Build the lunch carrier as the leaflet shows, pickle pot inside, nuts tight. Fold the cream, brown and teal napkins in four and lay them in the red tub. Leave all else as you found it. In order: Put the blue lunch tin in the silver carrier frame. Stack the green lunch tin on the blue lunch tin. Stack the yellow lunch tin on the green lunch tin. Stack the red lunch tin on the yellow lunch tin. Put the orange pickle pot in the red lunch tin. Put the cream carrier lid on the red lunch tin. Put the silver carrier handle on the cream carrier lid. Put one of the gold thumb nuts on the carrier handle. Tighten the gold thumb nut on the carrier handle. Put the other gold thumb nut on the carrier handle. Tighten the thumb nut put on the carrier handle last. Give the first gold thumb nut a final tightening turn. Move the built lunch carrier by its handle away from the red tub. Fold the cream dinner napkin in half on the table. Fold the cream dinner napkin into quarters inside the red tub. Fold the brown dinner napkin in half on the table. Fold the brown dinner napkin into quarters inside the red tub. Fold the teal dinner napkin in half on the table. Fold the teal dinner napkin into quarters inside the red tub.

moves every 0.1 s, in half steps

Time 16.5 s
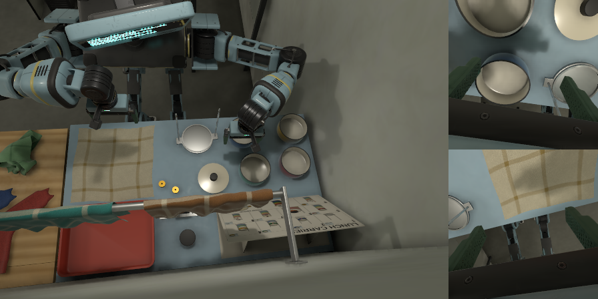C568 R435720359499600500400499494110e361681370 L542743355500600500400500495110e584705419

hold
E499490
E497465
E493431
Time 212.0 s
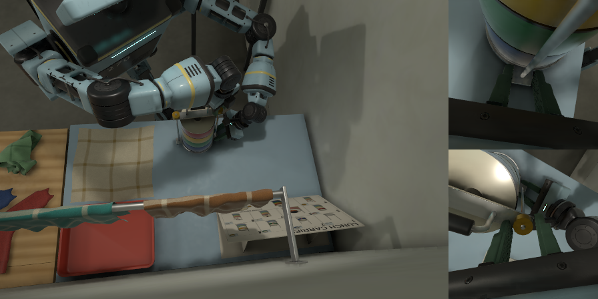C568 R520719373500600500571500571032e451652339 L519772373437577488482500598027e557703452

hold
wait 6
R502500501
hold
R502502501
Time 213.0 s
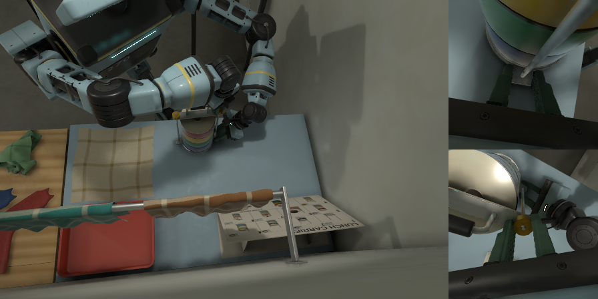C568 R520719373500600500572500570024e451652339 L519772373437577488482500598027e557703452

hold
hold
R502502501500510500500
R502502501500522500500
R502502501500526500500
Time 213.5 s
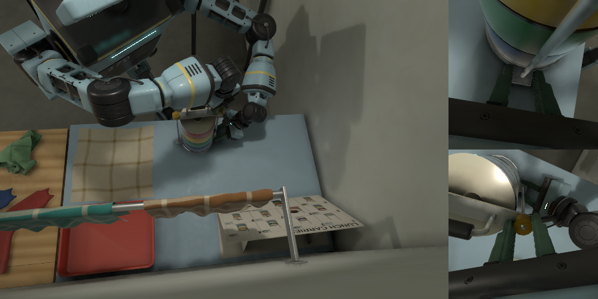C568 R520719373500600499578500563024e452651340 L519772373437577488482500598027e557703452

R502502501500528500500
R502502501501520498500
hold
R500500503
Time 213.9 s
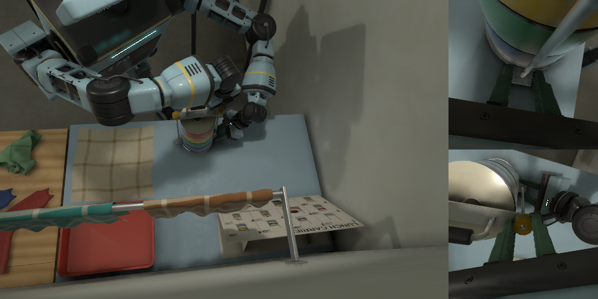C568 R520719373500600499584500555024e451651340 L519772373437577488482500598027e557703452

hold
R500500503502502501510
R500500503502502501509
hold
hold
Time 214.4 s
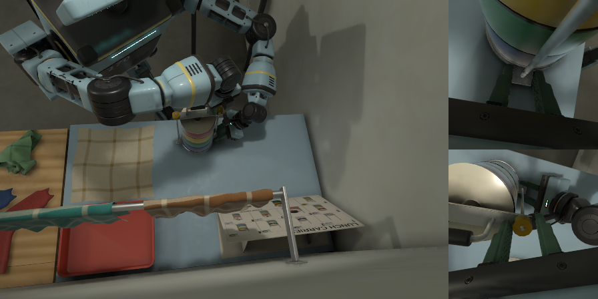C568 R520719374500600500584500554033e452651340 L519772373437577488482500598027e557703452

hold
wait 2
R500490500
R500476500
R500460500
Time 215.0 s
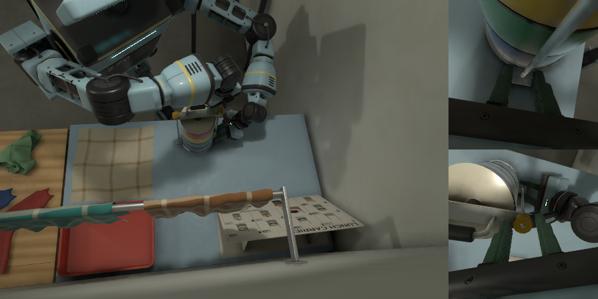C568 R520717373500600500584500554033e451650340 L519772373437577488482500598027e557703452

R500452500
R496450499500498500500
R490454500500492500500
R481466498500484500500
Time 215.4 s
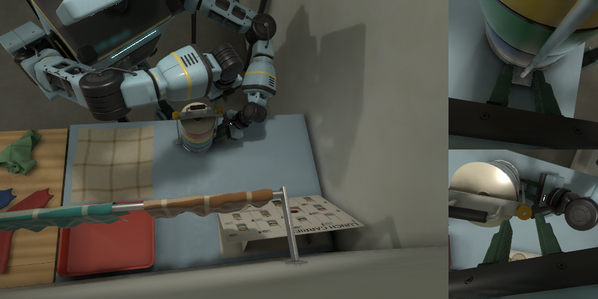C568 R519707373500600500583500556033e449645341 L519772373437577488482500598027e557703452

R474478494500480500500
R468490492500474500500
R464498494498470499500
R461500494498468499500
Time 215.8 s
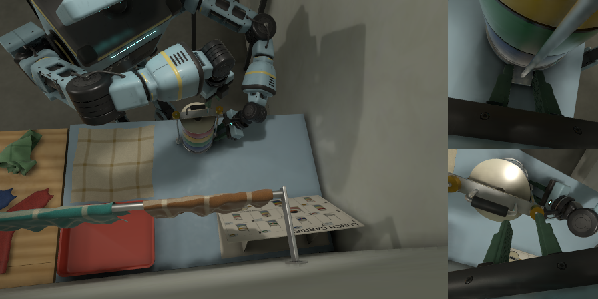C568 R512704372500600500570500571033e444643336 L519772373437577488482500598027e557703452

R461498494500468500500
R462500493502468501500
R461502492500468500500
R459500493500468500500
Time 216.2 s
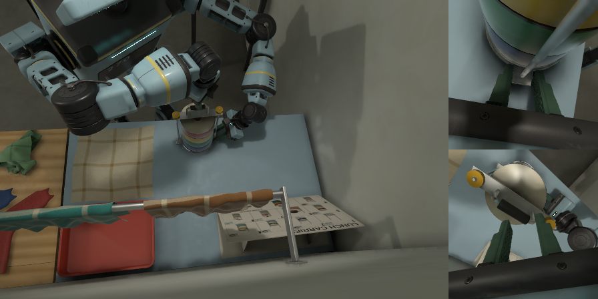C568 R505704371500600500554500584033e438643329 L519772373437577488482500598027e557703452

R461500494499468502500
R462500493499468502500
R462500493500468500500
R461500492500470500500
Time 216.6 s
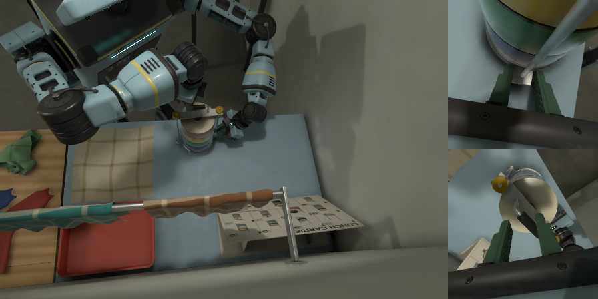C568 R495704369501600500528500596033e432644324 L519772373437577488482500598027e557703452

R459502493500470500500
R461502494500470500500
R464504494500470500500e474502484
R471512495499474502500
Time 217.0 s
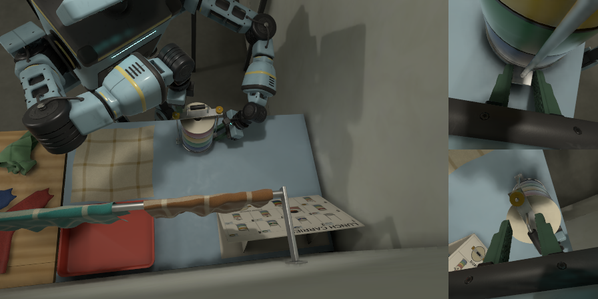C568 R487704367501600500506500600033e426645319 L519772373437577488482500598027e557703452

R478520495499482502500
R487532497500488500500
R494542498
R497542500
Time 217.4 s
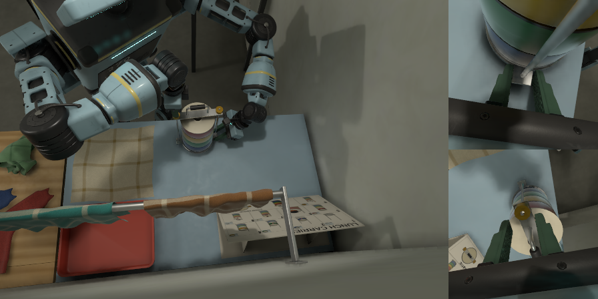C568 R483711367501600500495500600033e425649317 L519772373437577488482500598027e557703452

R500538500
R500532500
R500526500
R500518500
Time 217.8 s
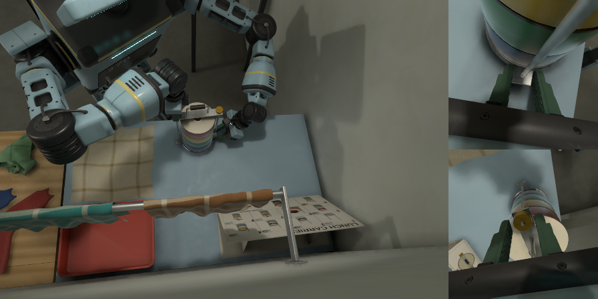C568 R483718367501600500496500600033e426652316 L519772373437577488482500598027e557703452

R500512500
R500506500
hold
hold
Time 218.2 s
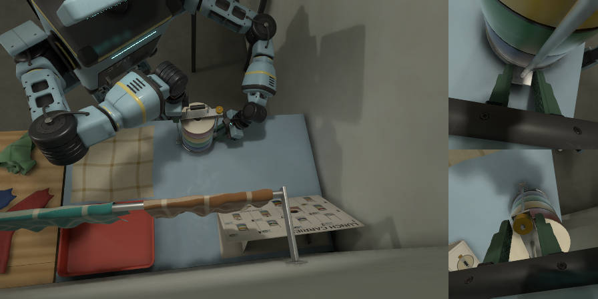C568 R483720367500600500496500600033e426653316 L519772373437577488482500598027e557703452

R500500500500500500467
hold
hold
hold
R502500501500502500500
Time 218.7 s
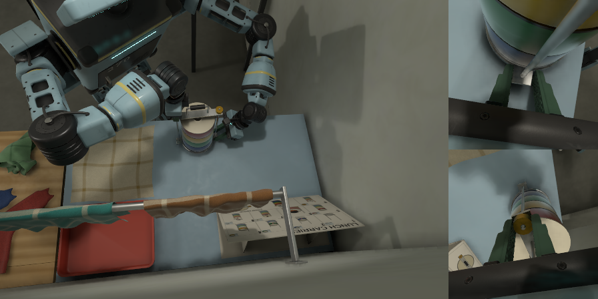C568 R483720366500600500496500600023e426653316 L519772373437577488482500598027e557703452

R502500501500514500500
R502500501500528500500
R502500501502534501500
R502500501502532501500
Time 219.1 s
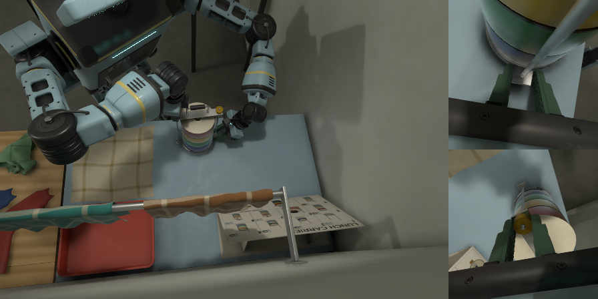C568 R483720366500600499512501599023e426652316 L519772373437577488482500598027e557703452

R502500501500522500500e499488504
hold
hold
R502500501500520500500
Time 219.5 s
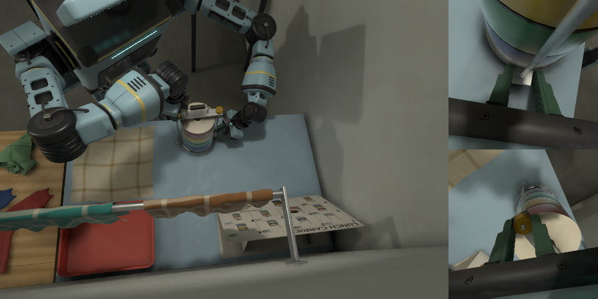C568 R483720366500600499521501598023e426651317 L519772373437577488482500598027e557703452

R502500501500538500500
R502500501500546500500
R502500501500544500500
R502500501500528500500
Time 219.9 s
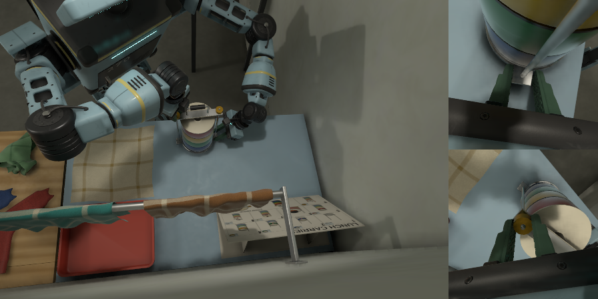C568 R483720366500600499549501587023e426649317 L519772373437577488482500598027e557703452

R500500503500512500500
hold
hold
R500500503501520498500
